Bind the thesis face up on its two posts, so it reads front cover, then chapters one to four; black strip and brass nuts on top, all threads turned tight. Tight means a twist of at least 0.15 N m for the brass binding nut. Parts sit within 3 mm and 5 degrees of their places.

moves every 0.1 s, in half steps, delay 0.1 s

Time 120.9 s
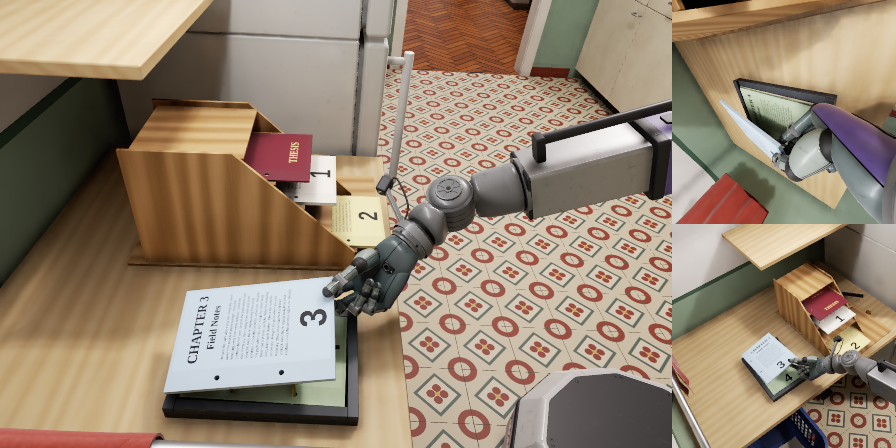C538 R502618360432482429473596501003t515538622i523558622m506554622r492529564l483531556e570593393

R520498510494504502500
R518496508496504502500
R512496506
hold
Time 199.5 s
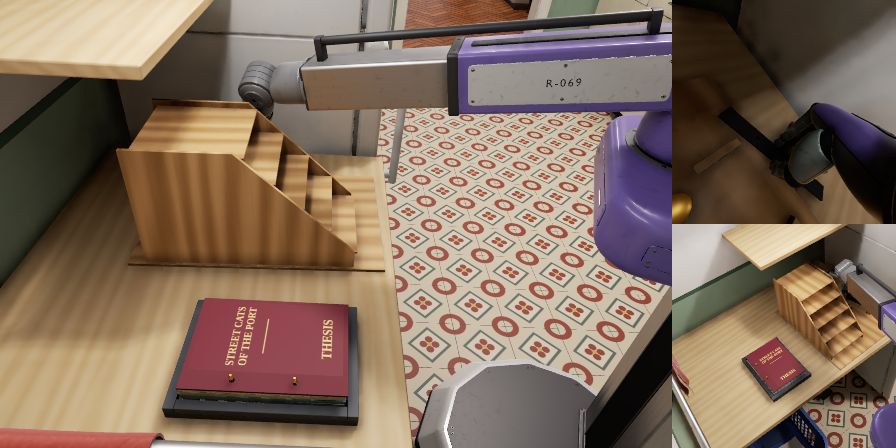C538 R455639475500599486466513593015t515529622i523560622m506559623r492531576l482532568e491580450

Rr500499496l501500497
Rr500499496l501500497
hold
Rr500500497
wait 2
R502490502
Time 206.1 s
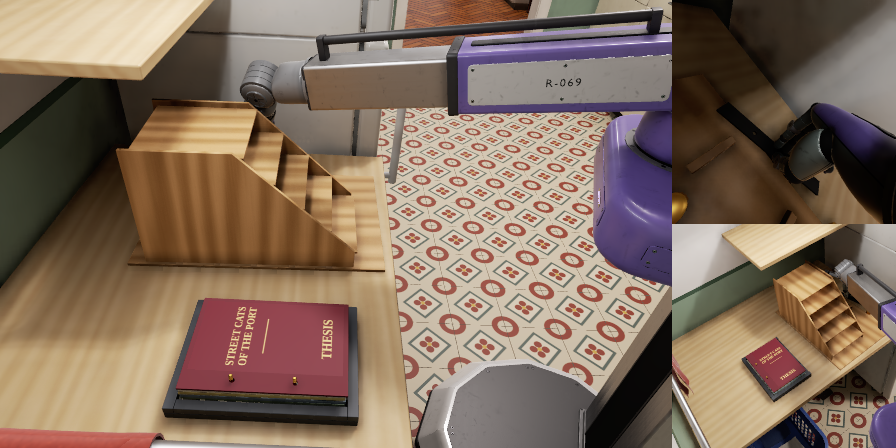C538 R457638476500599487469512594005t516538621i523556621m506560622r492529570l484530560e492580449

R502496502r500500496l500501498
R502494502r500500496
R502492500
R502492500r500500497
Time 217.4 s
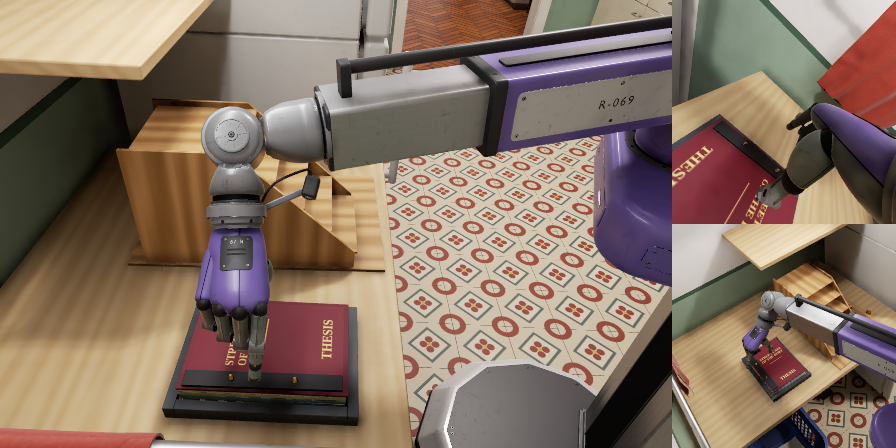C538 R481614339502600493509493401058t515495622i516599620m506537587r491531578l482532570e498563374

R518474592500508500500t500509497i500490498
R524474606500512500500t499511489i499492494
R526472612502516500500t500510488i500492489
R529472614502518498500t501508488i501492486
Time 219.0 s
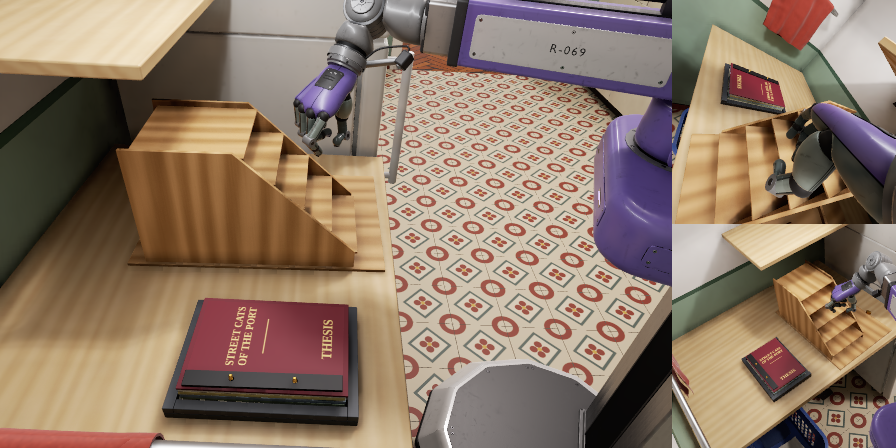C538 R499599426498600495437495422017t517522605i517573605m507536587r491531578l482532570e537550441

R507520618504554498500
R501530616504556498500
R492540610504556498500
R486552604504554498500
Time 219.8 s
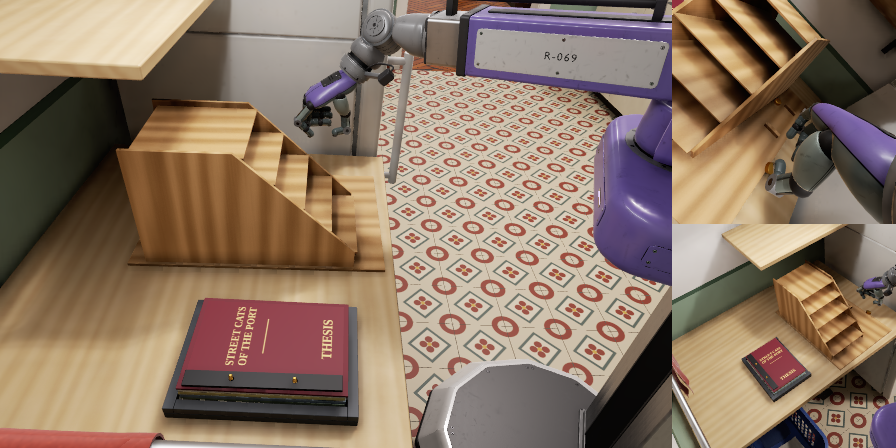C538 R496617467500600498402500482017t517522605i517573605m507536587r491531578l482532570e544562462

R480576534504520500500
R488554518504512500500
R494532508
hold
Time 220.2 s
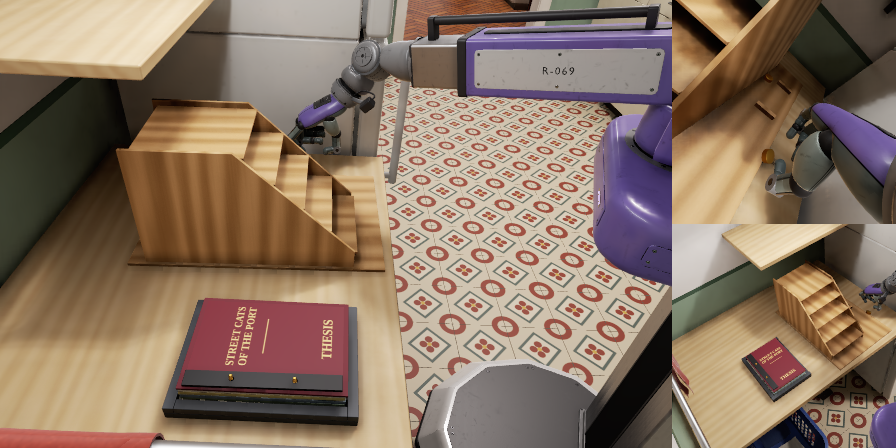C538 R492631474500600500400500495017t517522605i517573605m507536587r491531578l482532570e540574465

R502502500
hold
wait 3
R500498500
hold
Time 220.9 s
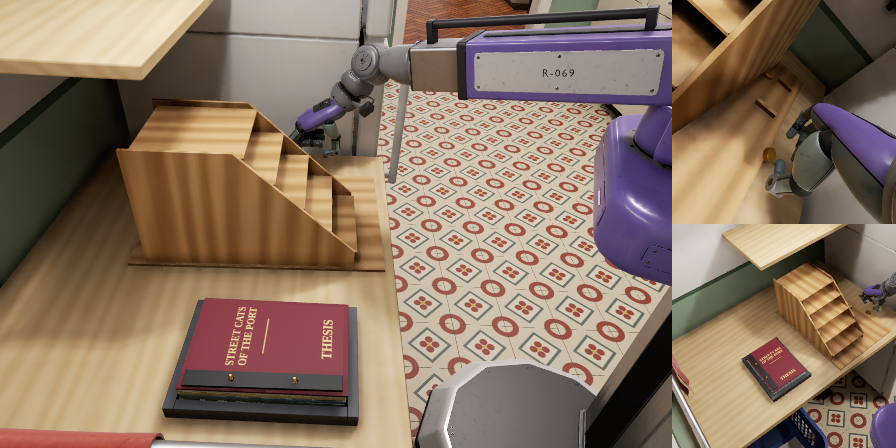C538 R492632474500600500400500495017t517522605i517573605m507536587r491531578l482532570e540576465

R500500500
R500500500
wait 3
R502506500
R502518500
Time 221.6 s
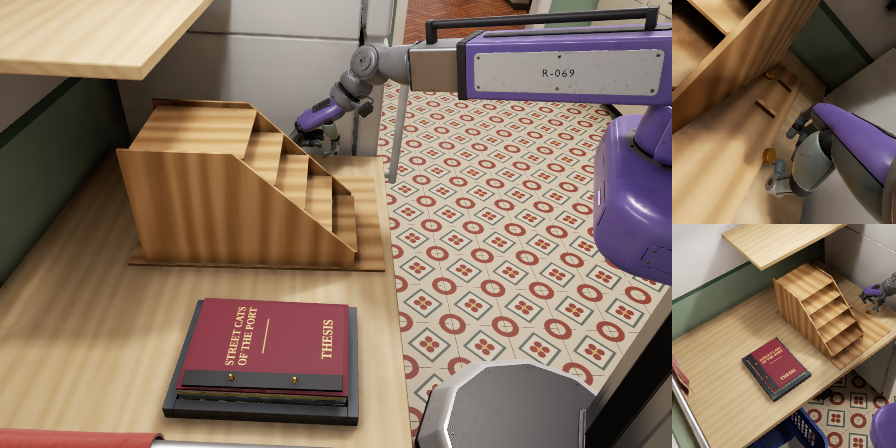C538 R492632474500600500400500495017t517522605i517573605m507536587r491531578l482532570e540576465

R500532502
R500538502
R500534500
R502528500
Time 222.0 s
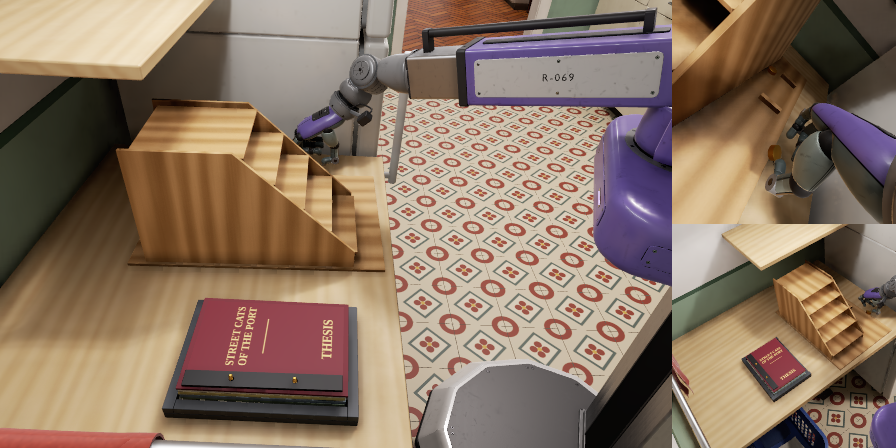C538 R492638474500600500400500495017t517522605i517573605m507536587r491531578l482532570e539581465

R502522500
R502516500
R502510500
hold
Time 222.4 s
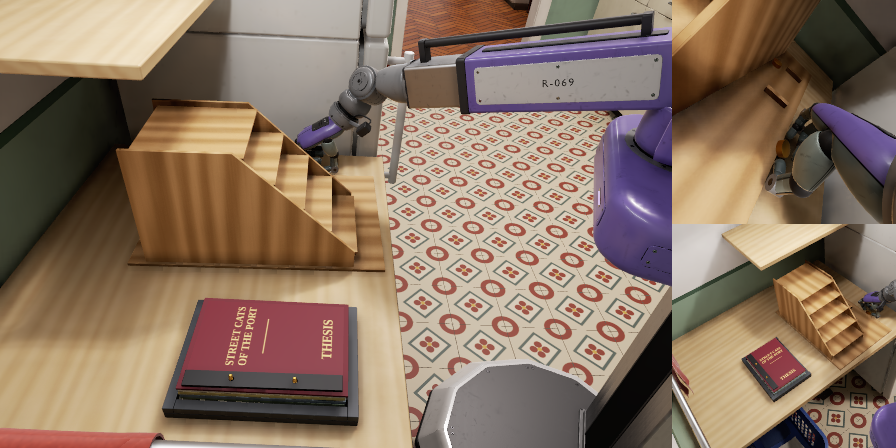C538 R492643474500600500400500495017t517522605i517573605m507536587r491531578l482532570e539585466

Rt500501500i500498500
Rt501505500i501495500
hold
Ri501495500
Ri500495500
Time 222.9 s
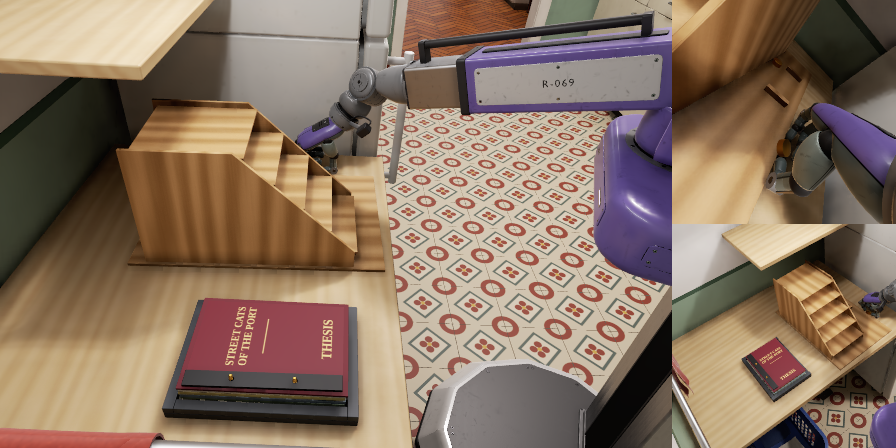C538 R492643474500600500400500495013t517525604i517570605m507536587r491531578l482532570e539585466

Rt500502500
Rt500502500i501495499
Rt500503500i501495499
Rt500503500i501495499
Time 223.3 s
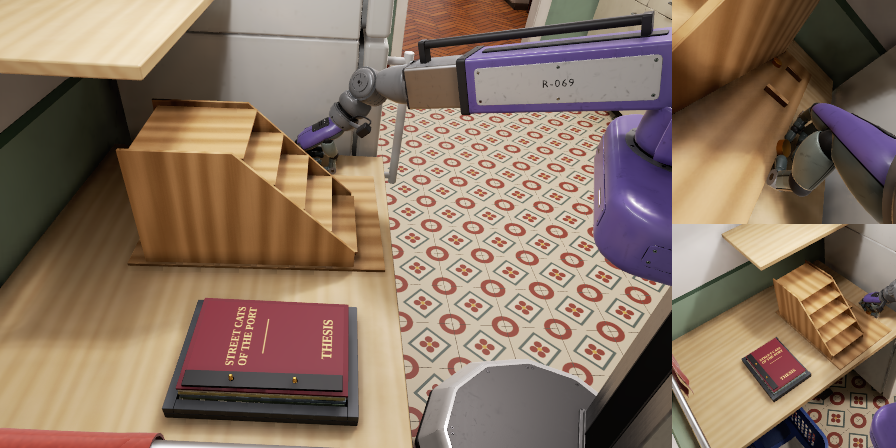C538 R492643474500600500400500495008t517528604i518566605m507536587r491531578l482532570e539585466

Rt501500500i500499500m500500499
Rt500502499i500497499m500499497r500499497l501500498
Rt501504498i501496498m500498496r500499496l502499496
Rm500498496r500499496
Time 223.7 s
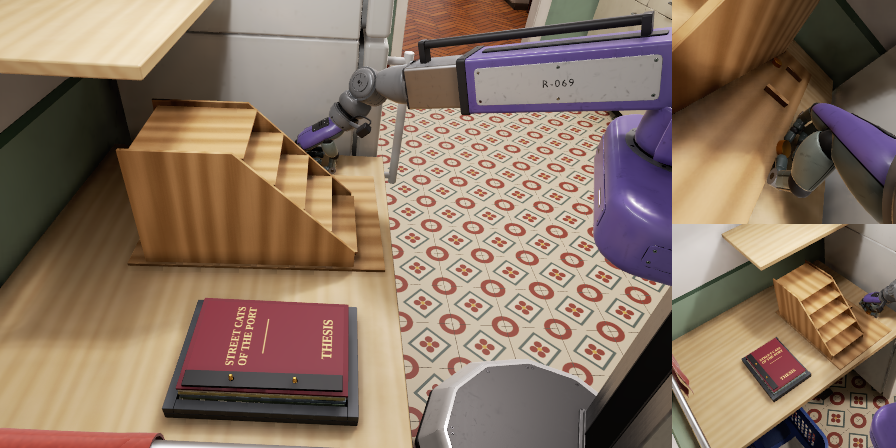C538 R492643474500600500400500495007t517529604i518564605m507536586r491531578l482532570e539585466

Rt500504499i501494498m500498496r500499496l502499496
Rm500498496r500499496l501499496
Rm500499496r500499496l501499496
Rm500499496r500499496l501499496
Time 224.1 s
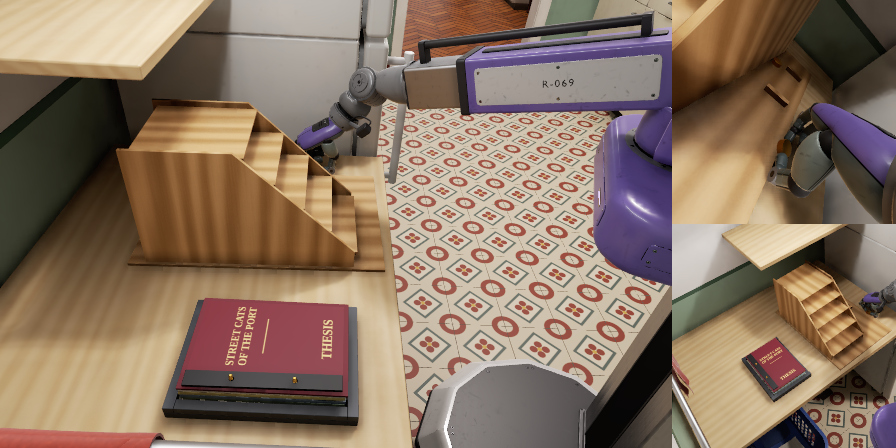C538 R492643474500600500400500495004t518530603i518564605m507534581r492530573l483531564e539585466

Rm500499496r500499496l501500496
Rm500499496r500499496
Rm500499496r500499496
Rm500499496r500500496l500501498
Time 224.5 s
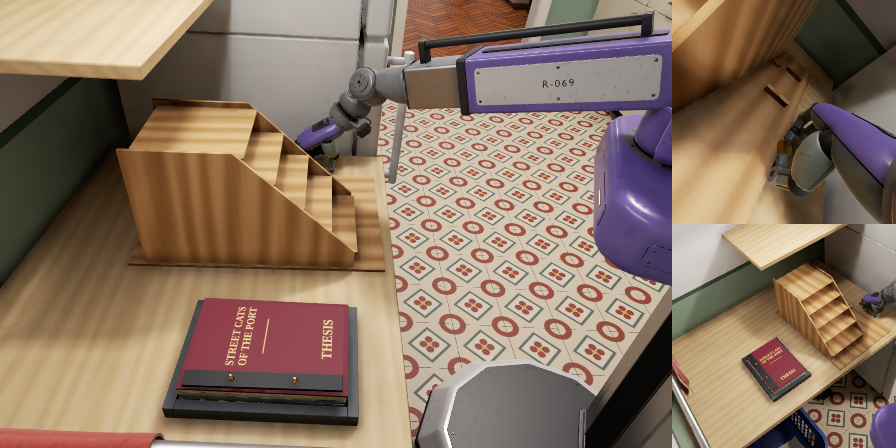C538 R492643474500600500400500495003t518531604i518564605m507532576r492528569l484530559e539585466

hold
R502500502m500500497r500500497
R500500510
R500500516m500501498r500500497
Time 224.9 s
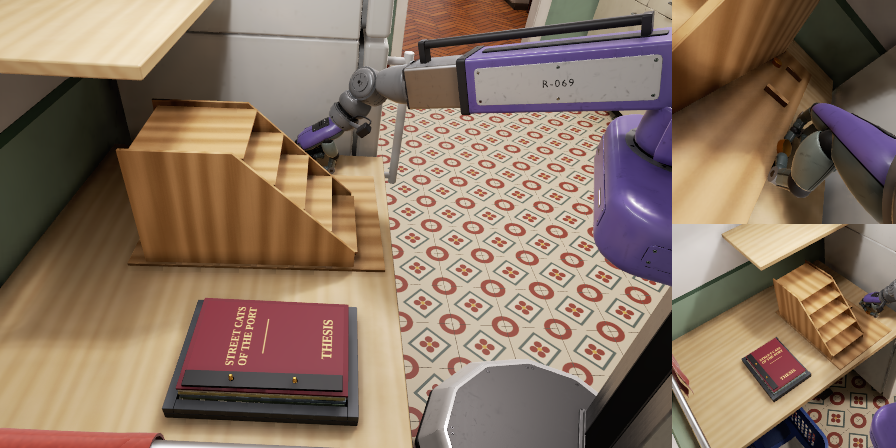C538 R492643474500600500400500495002t518531604i518564605m507532572r492528566l483531557e539585466

R500500518t500501499i501496498m500501500r500501498l500500501
R502502514i501497498m500501503r500501500l500500503
R502506508m500501505r499501502l500500505
Rt499500500i500498499m500500502r500500501l500500502
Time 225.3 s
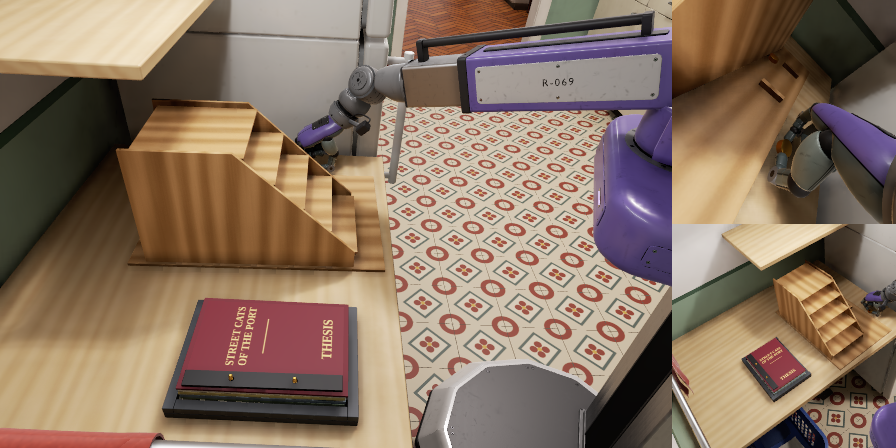C538 R492644477500600500400500495003t518531604i518565605m507533572r492529566l483531558e539585468

Rt500500501i500499500m500500497r500499498l500500498
Rt500499500i500500501r500499498
Ri500501501r500500498
Rt500499500
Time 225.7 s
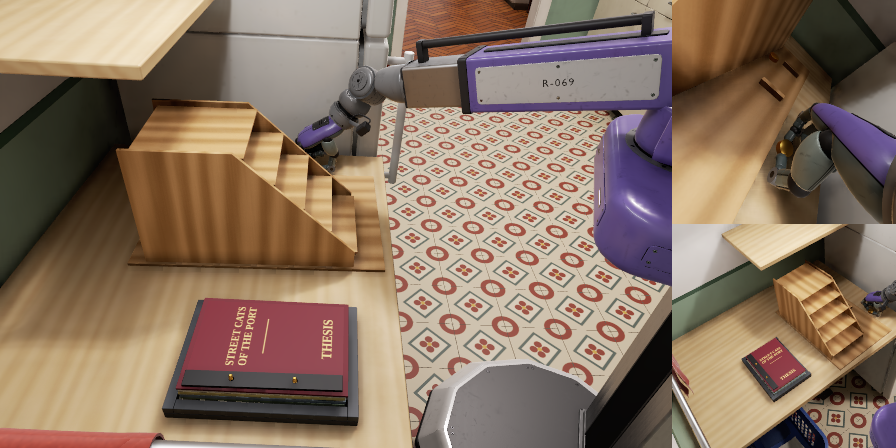C538 R492644478500600500400500495004t518529604i518565605m507533571r492528565l483531557e539586469

Rt500499500i499502501
Rt499495500i499507501m500500501r500500501l501500501
Rt498494500i498508501m500501507r500500505l500500506
Rt499495500i498508501m500501511r499501509l500499507
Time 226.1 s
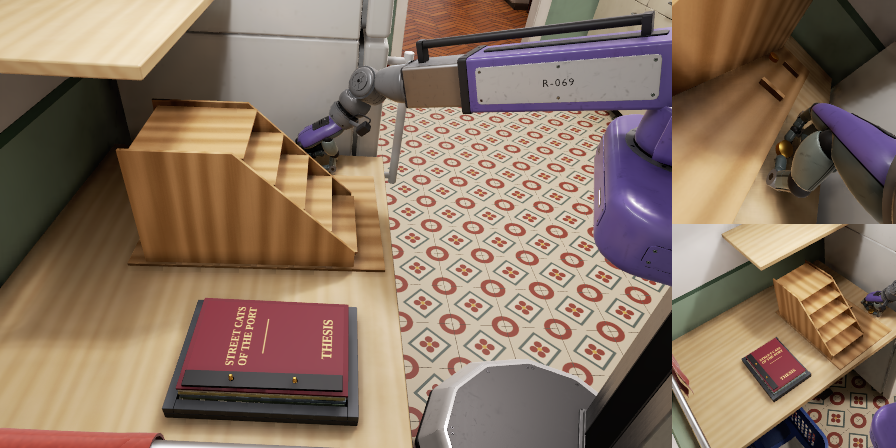C538 R492644478500600500400500495009t518526604i518567605m507533571r492529566l483531557e539586469

R500502500t500499500i499506501m499502511l499501507
Ri499505501m499503508r499502506l500501504
Rt500502500m500501503r500502505l500502507
Rm500501503
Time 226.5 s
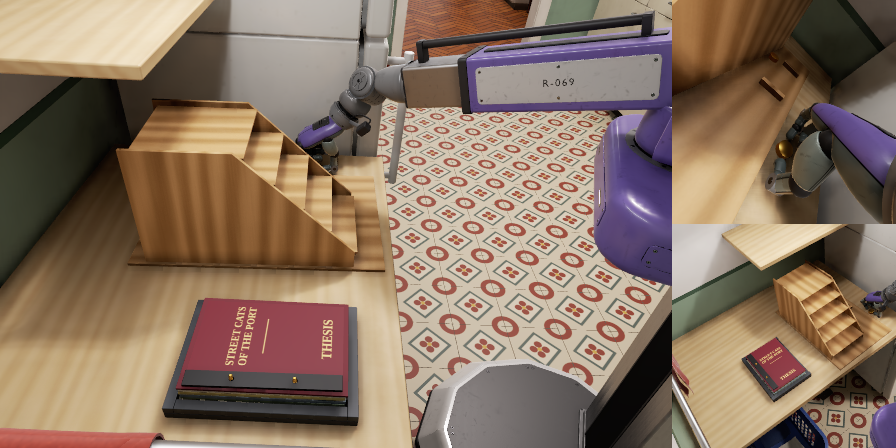C538 R492644478500600500400500495015t517524604i517572605m506535583r491530575l482531565e539586469

Rm500501503
Rt501503500i500498501m500501503
Rt500505500i500496501l500500501
hold
